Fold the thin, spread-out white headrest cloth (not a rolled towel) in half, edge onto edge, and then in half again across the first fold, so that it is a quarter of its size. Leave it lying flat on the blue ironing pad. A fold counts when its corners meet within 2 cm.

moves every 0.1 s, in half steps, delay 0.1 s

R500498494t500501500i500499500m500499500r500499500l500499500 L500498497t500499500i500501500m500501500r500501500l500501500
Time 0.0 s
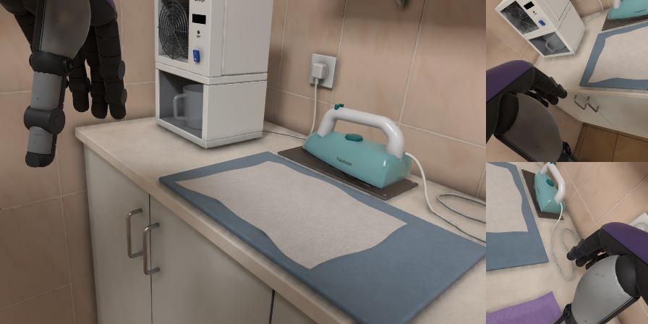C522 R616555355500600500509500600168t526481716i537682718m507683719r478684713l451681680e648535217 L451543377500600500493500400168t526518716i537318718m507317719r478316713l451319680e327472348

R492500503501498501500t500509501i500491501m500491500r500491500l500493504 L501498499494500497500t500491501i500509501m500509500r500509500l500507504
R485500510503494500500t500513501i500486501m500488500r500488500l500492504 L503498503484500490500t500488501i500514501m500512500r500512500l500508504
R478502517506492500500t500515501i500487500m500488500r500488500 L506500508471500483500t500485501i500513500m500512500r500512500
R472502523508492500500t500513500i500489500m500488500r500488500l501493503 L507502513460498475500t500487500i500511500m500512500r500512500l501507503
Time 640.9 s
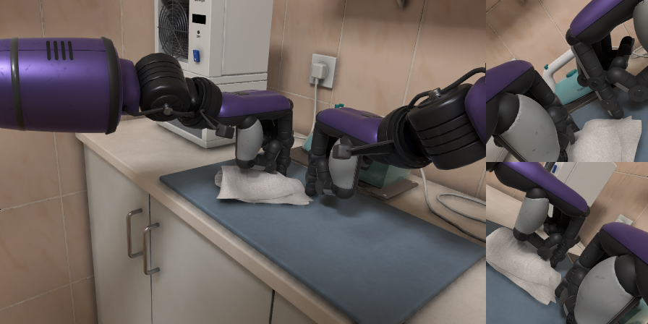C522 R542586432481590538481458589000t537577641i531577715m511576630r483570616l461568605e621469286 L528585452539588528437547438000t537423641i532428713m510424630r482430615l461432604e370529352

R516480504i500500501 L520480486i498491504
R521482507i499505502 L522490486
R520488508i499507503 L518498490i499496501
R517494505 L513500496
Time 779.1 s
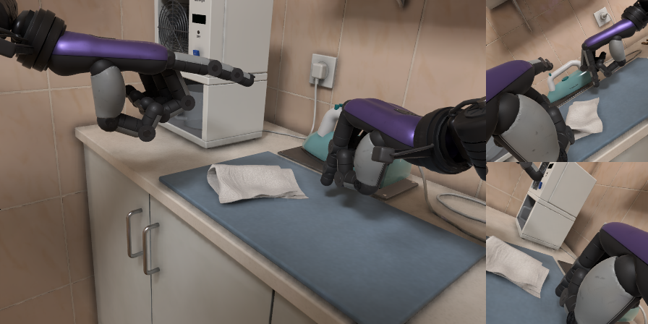C522 R549578428474585546484449585000t537577640i530581717m511576630r483570616l461568605e633478272 L475563418543590509423542451060t537423640i547249670m510424630r482430615l461432604e310481346

Li481601555
Li488652540
Li497616510
Li502562494
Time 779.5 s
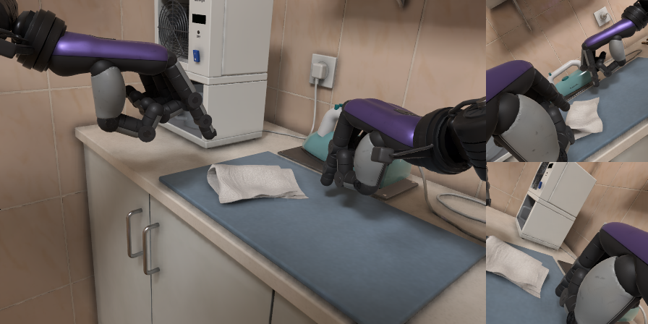C522 R549578428474585546484449585000t537577640i530581717m511576630r483570616l461568605e633478272 L475563418543590509423541451000t537423640i529380725m510424630r482430615l461432604e310481346

Li500514496
Li500506498
hold
hold
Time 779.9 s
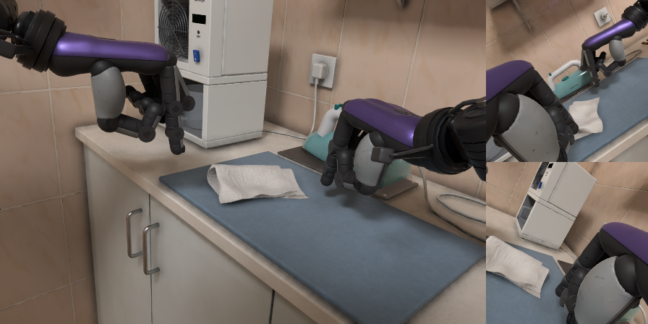C522 R549579428474585546484450585000t537577640i530581717m511576630r483570616l461568605e633478272 L475563418543590509423542451000t537423640i531418717m510424630r482430615l461432604e310481346

L518498507501500496500
L534498522501500493500
L534504522501500493500
L526502514
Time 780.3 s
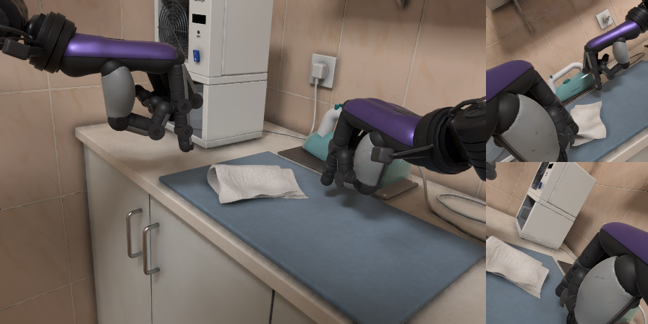C522 R549578428474585546484449585000t537577640i530581717m511576630r483570616l461568605e633478272 L480562422546589508424544452000t537423640i531418717m510424630r482430615l461432604e312485348

L520498511503498494500
L520496511503498494500
L524500512503500494500e521580515
L524502512503500494500e516624515
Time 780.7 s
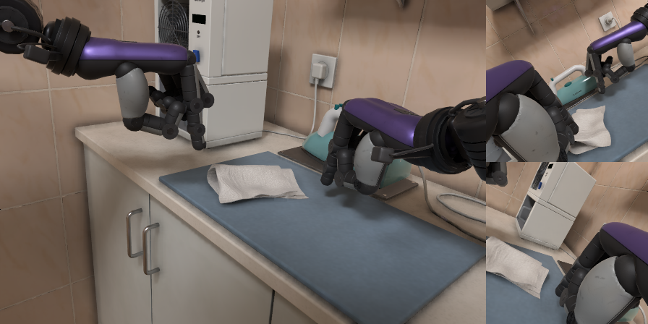C522 R549578428474585546484449585000t537577640i530581717m511576630r483570616l461568605e633478272 L485563426548587509425546452000t537423640i531418717m510424630r482430615l461432604e316491350

L520502514503498494500e519646512
L510500510e514616505
Le510566501
hold
